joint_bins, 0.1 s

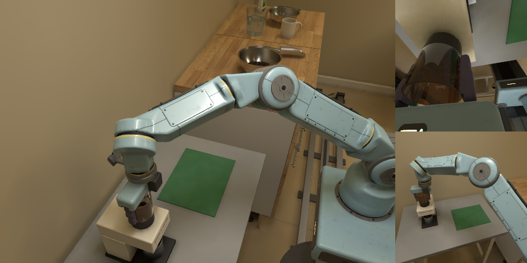R joints -14 54 41 58 -61 93 -158, 616 338 211, -1 1 -100, -2 -100 -1, 59. Torso joints 513. Base. Camera 340 717 813, 27 -71 -65, -94 -35 0

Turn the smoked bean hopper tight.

121 122 110 132 146 120 160 175 127 128 128 128
